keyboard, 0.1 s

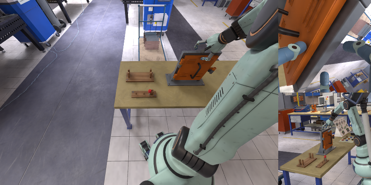R 403 362 548, 0 83 56, -1 -56 83, 70, tips 0 -43 146, 37 21 146, -37 21 145. Base. Camera 658, 0 84 55, 100 0 0

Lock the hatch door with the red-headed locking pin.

> s3 x3 thumb 0 2 -2 index -2 -2 -3 middle 2 -2 -3
